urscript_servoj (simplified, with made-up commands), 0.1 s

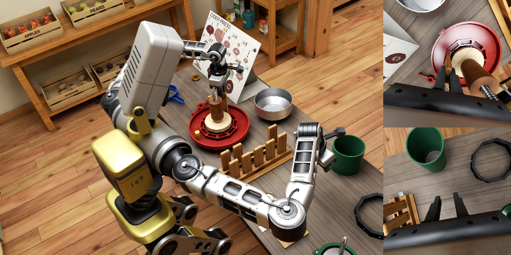R joints 104 79 -101 112 -100 77 44, 447 -380 151, 34 -5 -94, -16 -99 -1, 30. L joints 101 34 -97 96 -81 89 -2, 461 134 156, 0 0 -100, -89 -46 0, 10. Torso joints 349. Base. Camera -253 -817 1139, 36 63 -69, 78 -61 -16
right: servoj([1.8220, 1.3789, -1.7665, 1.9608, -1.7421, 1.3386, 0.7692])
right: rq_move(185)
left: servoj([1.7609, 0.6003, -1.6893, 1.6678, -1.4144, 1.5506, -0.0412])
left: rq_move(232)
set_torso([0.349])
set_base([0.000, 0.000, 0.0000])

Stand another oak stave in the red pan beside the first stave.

left: servoj([1.7318, 0.5991, -1.7020, 1.6712, -1.4403, 1.5218, -0.0374])
left: rq_move(255)
